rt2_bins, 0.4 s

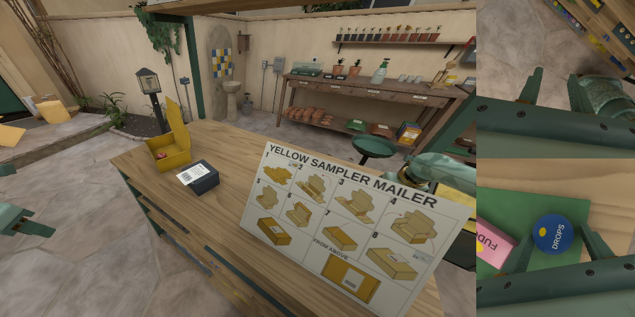R 593 -573 26, 34 -8 -94, -24 -97 0, 72. L 371 475 150, 23 -2 -97, -14 -99 -1, 39. Base. Head 0 37. Camera 175 0 514, 80 0 -60, 0 -100 0

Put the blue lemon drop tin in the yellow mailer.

0 128 128 128 128 128 128 92 128 128 128 128 128 128 165 128 128 128 128 128
